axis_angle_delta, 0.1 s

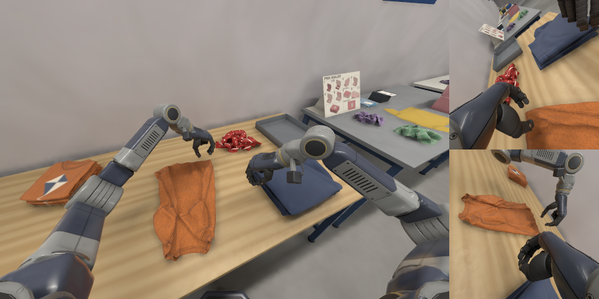R 442 -114 963, 0 0 -100, 46 89 0, 0, tips 16 44 121, 23 55 123, 6 55 123, -10 40 65, -21 39 59. L 615 89 946, -1 2 -100, -51 86 3, 33, tips 15 -23 125, 24 -71 126, 6 -71 126, -10 -40 66, -22 -39 60. Base. Head 0 40. Camera 119 -1 1387, 76 0 -65, 0 -100 0

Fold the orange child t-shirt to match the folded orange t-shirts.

right position: -2.5 3.4 -0.8; rotation: 0.01 0.03 1.00 2.0; thumb: 0.1 0.6 -0.2; index: -0.1 -0.3 -0.1; middle: 0.0 -0.3 -0.1; ring: 0.0 0.0 -0.1; little: 0.0 0.0 -0.1
left position: 1.2 -0.2 -1.1; rotation: 0.72 0.08 -0.69 0.7; gripper: 3.3; thumb: 0.0 0.1 0.0; index: 0.0 0.0 0.0; middle: 0.0 -0.1 0.0; ring: 0.0 0.0 0.0; little: 0.0 0.0 0.0
base: 0.0 0.0 0.0
